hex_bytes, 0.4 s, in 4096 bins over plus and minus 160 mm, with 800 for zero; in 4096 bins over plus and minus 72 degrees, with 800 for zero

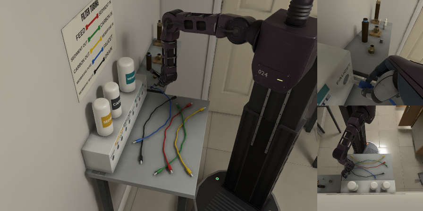R -26 954 1221, -54 84 5, 29 13 95, 3, tips 11 28 104, 14 51 105, 5 38 52, -9 36 47, -18 35 43. Base. Camera 1851, 0 67 75, 100 0 0

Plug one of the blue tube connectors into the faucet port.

87D7F685D7E87FF825FFF800800800800800800800800800800800800800800800800800800
